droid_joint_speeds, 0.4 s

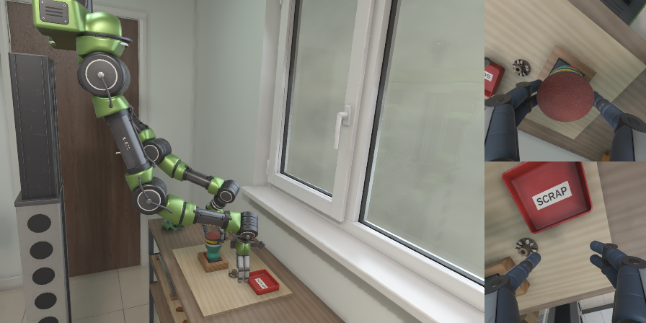R joints 15 13 64 41 -79 83, 534 -269 855, 0 0 -100, -29 -96 0, 75, tips 0 -46 145, 12 45 147, -12 46 147. L joints -38 36 37 -17 -109 -27, 502 -67 908, 0 -2 -100, -44 90 -1, 67, tips 0 43 145, 12 -40 147, -12 -41 147. Torso joints 806. Base. Camera 19 -1214 1526, 45 87 -22, 89 -45 6

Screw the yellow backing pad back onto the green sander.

[0.00, 0.00, -0.01, 0.00, 0.00, 0.00, 0.40, 0.000, 0.000, 0.000, 0.000, 0.000, 0.000, 0.000, 0.000, 0.000, -0.12, -0.51, 0.84, -0.63, 0.81, -1.78, 0.59, 0.000, 0.000, 0.000, 0.000, 0.000, 0.000, 0.000, 0.000, 0.000, 0.000, 0.000, 0.000, 0.000]
